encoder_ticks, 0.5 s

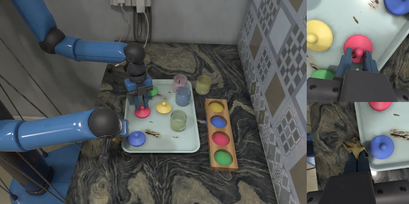R joints -7 0 102 28 -100 -82, 426 -70 75, -4 47 -88, 100 8 0, 7. L joints -12 7 91 10 -91 -52, 489 89 36, 9 -19 -98, -91 -42 0, 26. Torso joints 799. Base. Camera 588 -517 752, -6 66 -75, 100 8 -1
1971,2051,3211,2371,910,1110,7,1911,2124,3088,2159,1015,1451,26,799,0,0,2048

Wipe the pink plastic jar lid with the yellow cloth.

1971,2051,3210,2371,910,1109,8,1821,2089,3128,2014,1059,2214,26,799,0,0,2048
